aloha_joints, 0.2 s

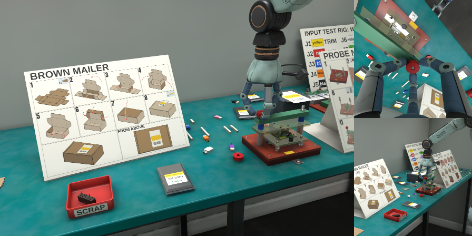R joints -11 3 114 -3 52 -88, 379 74 129, 0 0 -100, -18 98 0, 34, tips 0 -25 146, 22 13 146, -22 13 147. Torso joints 163. Base. Camera -232 486 424, 89 -24 -39, -28 -96 -5
[-0.193, 0.055, 1.990, -0.044, 0.905, -1.539, 0.24, 0.000, -0.025, 0.146, 0.022, 0.013, 0.146, -0.022, 0.013, 0.147, 0.163, 0.000, 0.000, 0.000]

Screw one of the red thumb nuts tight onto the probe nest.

[-0.193, 0.055, 1.989, -0.044, 0.906, -1.921, 0.24, 0.000, -0.025, 0.146, 0.022, 0.013, 0.147, -0.021, 0.012, 0.146, 0.163, 0.000, 0.000, 0.000]
